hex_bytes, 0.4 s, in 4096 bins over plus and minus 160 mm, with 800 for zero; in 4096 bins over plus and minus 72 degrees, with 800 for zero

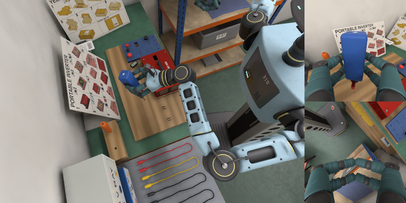R 230 624 802, 0 100 0, -91 0 41, 0, tips 19 -7 108, 19 7 109, -19 7 109, -19 -7 109. L -119 616 380, -90 42 13, 15 0 99, 36, tips 18 26 130, 19 -26 130, -19 -27 131, -19 25 130. Base. Camera 896, -6 90 43, 100 6 0

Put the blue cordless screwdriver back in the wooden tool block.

800800800800800800FFF8008008008008008008008008008008008008AE3249A49C28A1758D05800800800800800800800800800800800800800800800
